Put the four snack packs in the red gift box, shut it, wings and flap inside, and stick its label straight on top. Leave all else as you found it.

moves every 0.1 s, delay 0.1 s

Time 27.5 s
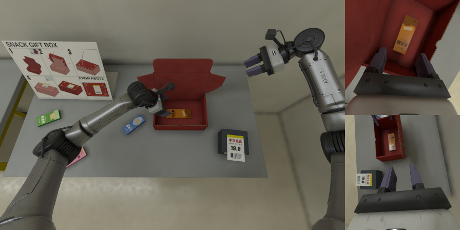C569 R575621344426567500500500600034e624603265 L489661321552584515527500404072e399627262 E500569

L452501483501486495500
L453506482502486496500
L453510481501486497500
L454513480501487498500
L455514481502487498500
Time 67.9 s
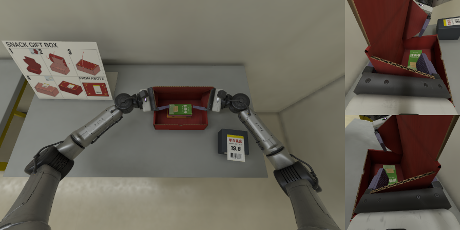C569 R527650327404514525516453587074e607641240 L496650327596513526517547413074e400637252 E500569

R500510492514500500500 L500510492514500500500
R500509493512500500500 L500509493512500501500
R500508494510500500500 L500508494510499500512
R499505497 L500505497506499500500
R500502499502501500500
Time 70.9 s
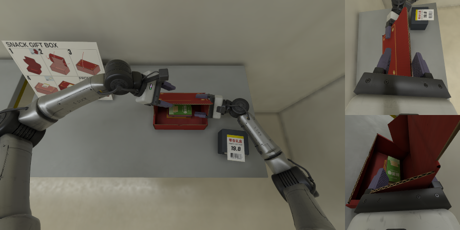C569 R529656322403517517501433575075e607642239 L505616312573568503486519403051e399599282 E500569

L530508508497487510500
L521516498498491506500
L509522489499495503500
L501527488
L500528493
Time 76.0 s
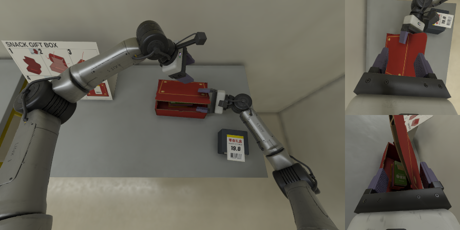C569 R531652329404518522504433574085e606640244 L518610332562578506492514401062e418591293 E500569

R501504518500502500500
R500507515
R500510512
R499511511500500500481
R498507507
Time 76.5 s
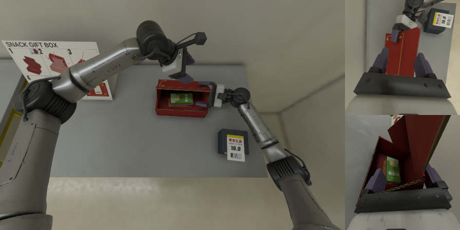C569 R532655337404518524506433574086e601640250 L518610332562578506492514401062e418591293 E500569

R499502503
R500500500
hold
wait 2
R500500500500500499490
hold
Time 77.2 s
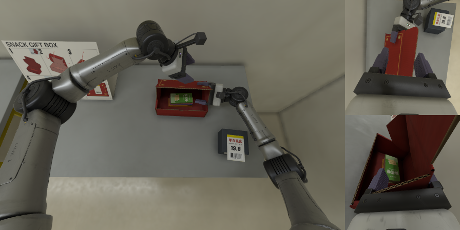C569 R531656339405518524506433574075e600640250 L518610332562578506492514401062e418591293 E500569

hold
R500500500500500500500 L500512505500499500488
L500524509500498500500
L500527503500498500500
L500525495500498500500
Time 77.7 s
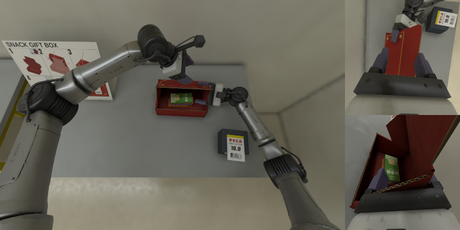C569 R531656339405518524506433574075e600640250 L518618334562578507494514401062e419595292 E500569

L499524489
L499524487
L499526490
L500527496
L500523500498499505500
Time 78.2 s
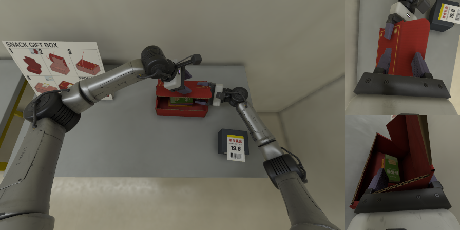C569 R531656339405517524506432573075e600640250 L517631329562578507495513401051e417603288 E500569

L500517503497499509500
R500499500 L501514508498499508500
L501516512
L500518515500500502500
L500519517
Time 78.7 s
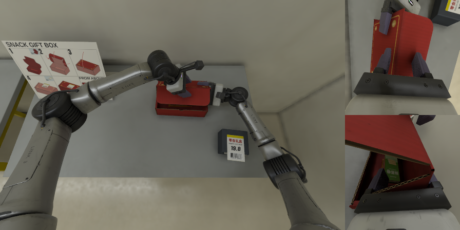C569 R531656339405517525507433574075e600640250 L518639333553584503495507400052e423603290 E500569

L501517518
L500515517
L500510511
hold
hold
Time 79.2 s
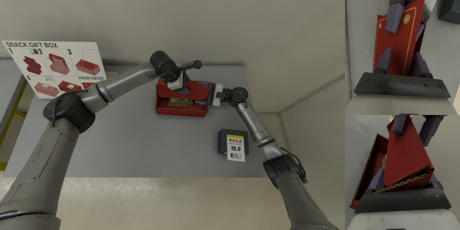C569 R531656339405517525508433574075e600640250 L518645339553585504495507400051e427604290 E500569

hold
R500500498500499499511
hold
hold
hold
hold
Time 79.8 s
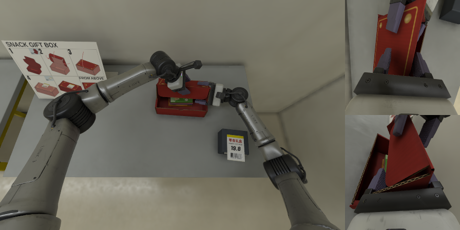C569 R531656339405517525507433574084e600640250 L518645339553585504495508400051e427604290 E500569

hold
R508499499
R524496495
R536492491498500501500 L500504499504500500500
R540489489494502503500 L500509495509501499500
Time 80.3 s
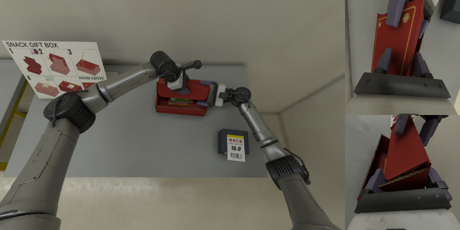C569 R538655337405518524507433574086e606639247 L518645339553585505495509401051e426605290 E500569

R533488489490504506500 L499514492513502499500
R522488492488506508500 L499518490515501500500
R513489495486506509460 L499518490516500499500
R510489497486507510460 L499518491517500499500
R508489498486507510460 L499518492515500499506
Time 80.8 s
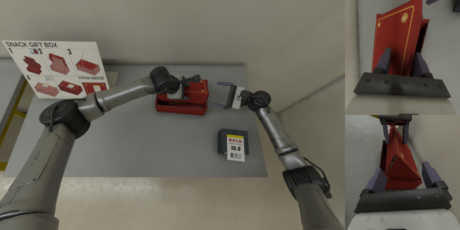C569 R552648333406510532524455586084e614637239 L518654334555579529494538408051e419611285 E500569

R508490498486507510460 L500518492511501499500
R507490499486507511460 L500515492503501499520
R507491499486507511464 L500510491492500500500
R507492500486507510500 L500504492485500501521
R507492501486507510500 L500501493483500502500
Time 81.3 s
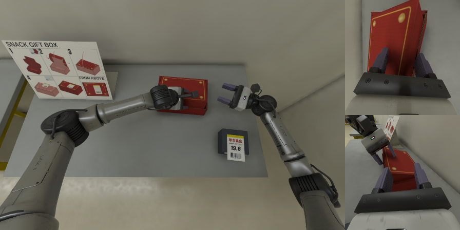C569 R556643332409502541540483590043e618637233 L517660330555578530494539408072e418615283 E500569

R507492500487507511500 L499500493482500502518
R507493499487507511500 L500500492482500501500
R508494500487507511500 L500500493484500501500
R509495501487507511500 L500501495486500501500
R509496501486507511500 L500505495491500500500
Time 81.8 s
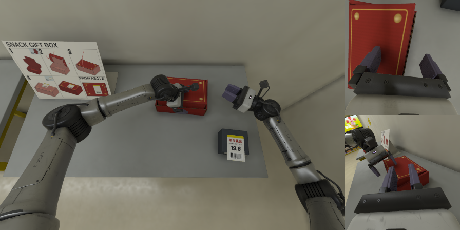C569 R560639332416496555553518583030e621636228 L517660326553585503494507400094e422612285 E500569

R508496500486507511500 L500512495496500500500
R509497500487507511500 L500517496
R509498500487507511500 L500517497
R510499500487508510500 L500513498
R510500500487508510500 L500507499
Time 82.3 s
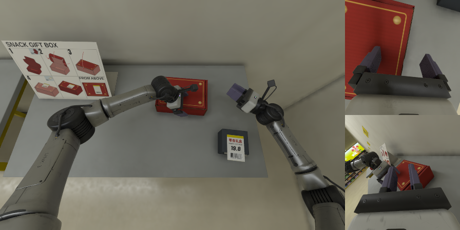C569 R565637333425495566556547568030e625633224 L517666325553585500493504400094e423615283 E500569

R511501500487508511500 L499495500
R511502499487509511500 L498480502
R511503499488509510500 L494471510499500498460
R511503500488509510500 L487471521499500496460
R512504499487509510500 L480477530498500495460
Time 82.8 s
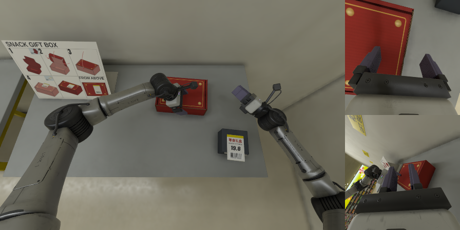C569 R571638332437498578553572544030e629630220 L515658328555584499494503400094e420611285 E500569

R512506498487509509500 L477483533498501494500
R513507497487510509500 L476487534498500494460
R513508496488510509500 L476488534499500494460
R513510495488511508500 L479489531499500494460
R513511495487511508500 L483491526499500495460
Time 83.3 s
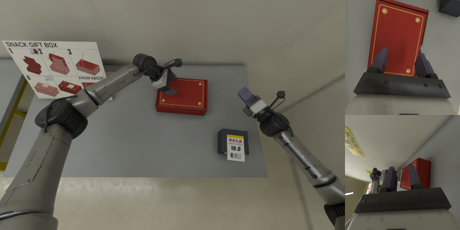C569 R578642331452509587544588515030e634625216 L502649346564577496493501400057e419608287 E500569

R514511494487511508500 L490494517499500497460
R515512492488512507500 L496497507500500499460
R515514490487512506500 L499499501500500500465
R515515488487512506500
R516515488488513505500
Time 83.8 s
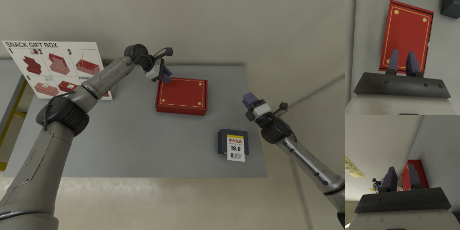C569 R586649326470526592532594484030e638620213 L498647352567574495493499400012e421606288 E500569

R517516486488514504500
R517517483488514503500
R517517481488514502500e503497490
R518517479488514501500e502497489
R518517477488514500500
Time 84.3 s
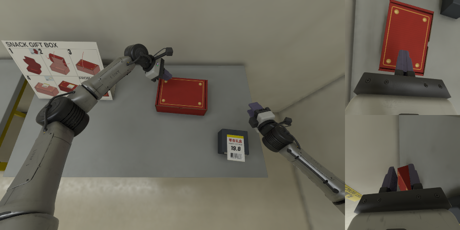C569 R595658317493545589517588456030e640617208 L498647352567574495493499400000e421606288 E500569

R518517475489515498500
R519517472489515497500
R519516470490515495500
R520515467491515493500
R520514464493515492500
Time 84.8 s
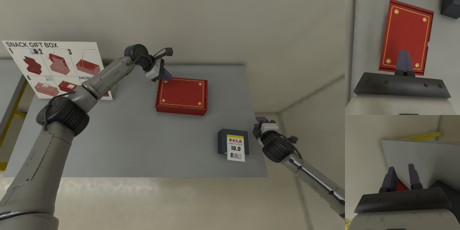C569 R606667302519562576506577436030e641615201 L498647352567574495493499400000e421606288 E500569

R519511462495515490500
R515509461499514488500
R510507460504512487500
R501504462509508488500
R491501468514503491500
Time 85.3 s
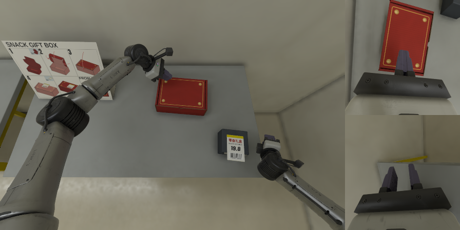C569 R614672280549556567505575434030e638618188 L498647352567574495493499400000e421606288 E500569

R481499474517498495500
R473499479518495499500e486509476
R467499482517492502500
R465498485515490504500
R463498485513489506500
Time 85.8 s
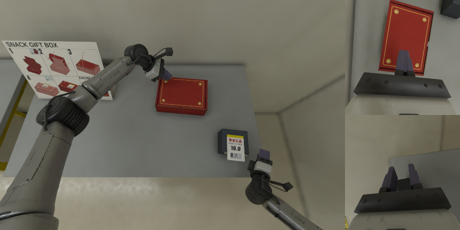C569 R599671267544529585511592463030e630623175 L498647352567574495493499400000e421606288 E500569

R462498485512488507500
R461498485512487508500
R460497485510486509500
R462497485508487509500e497502497
R468497487506489508500
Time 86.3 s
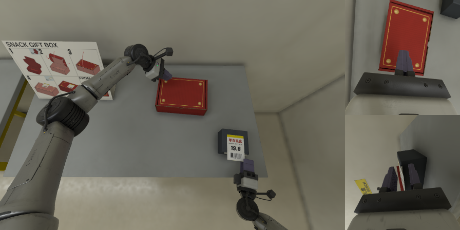C569 R577670258518515597502599484030e626625169 L498647352567574495493499400000e421606288 E500569

R479498492504492505500 L500500500
R491499496
R498500499
hold
hold
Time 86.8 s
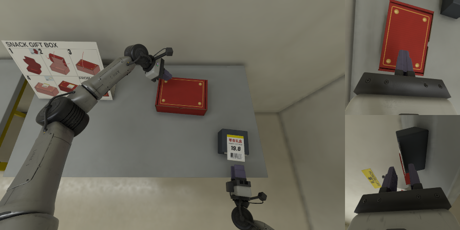C569 R572669256511513599499599488030e626625169 L498647352567574495493499400000e421606288 E500569

R501501510
R503502520
R503502524
R502502521
R501501512
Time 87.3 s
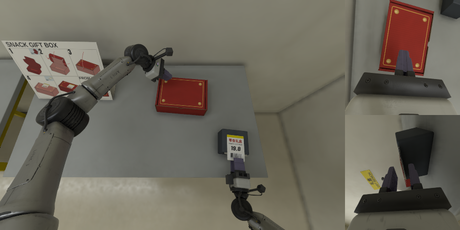C569 R573670266511512599499599488030e625629173 L498647352567574495493499400000e421606288 E500569

hold
hold
R501500500500500500470
hold
R500500500
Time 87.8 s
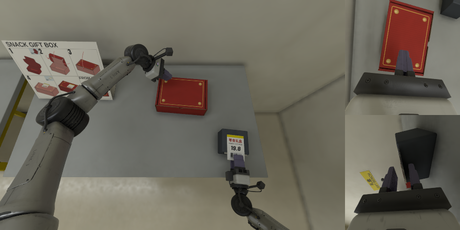C569 R573670266511512599499599488030e625629174 L498647352567574495493499400000e421606288 E500569

hold
hold
hold
hold
hold
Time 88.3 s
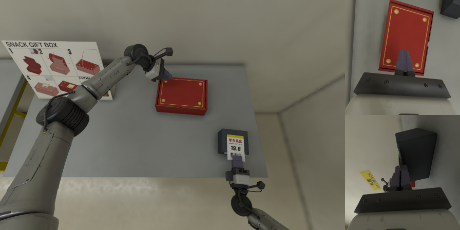C569 R573670266511512599499599488000e624629174 L498647352567574495493499400000e421606288 E500569

R500501499
R500494498
R499486495498500500500
R499481490499500500500
R499478489502500500500
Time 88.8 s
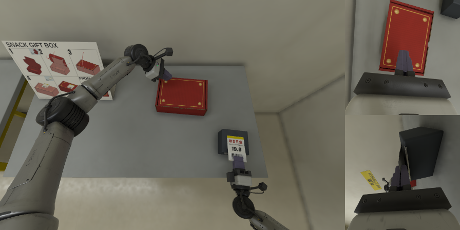C569 R572665264511513598499599487000e626626172 L498647352567574495493499400000e421606288 E500569

R497475492505500500500
R494476498507500499500
R483485516505500497500e488517508
R472495535501499496500
R466499545500498497500
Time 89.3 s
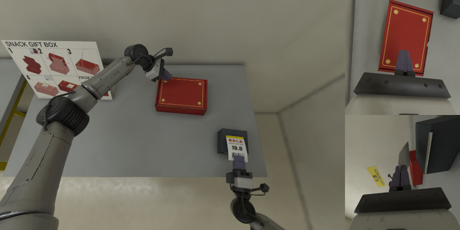C569 R563656272511506599503600494000e622632175 L498647352567574495493499400000e421607288 E500569

R466500545499498497500
R467500544499498496500
R468499544499497497500
R468499546498497498500e471526542
R468499546e471522544 L501500501
